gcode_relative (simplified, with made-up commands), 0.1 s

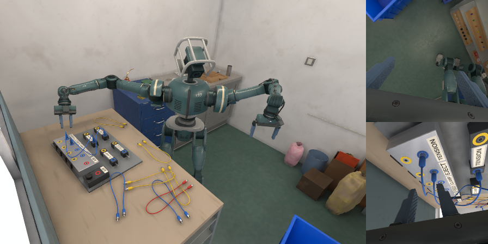R 314 -709 139, 60 24 -76, -57 80 -20, 35. L 380 412 243, 0 0 -100, 0 -100 0, 110. Base. Camera 1253 -32 817, -85 1 -52, -4 100 8

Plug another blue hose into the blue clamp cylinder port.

T1 G91 G1 X18.7 Y18.8 Z3.3 A-4.2 B-1.2 C2.8 S41.9
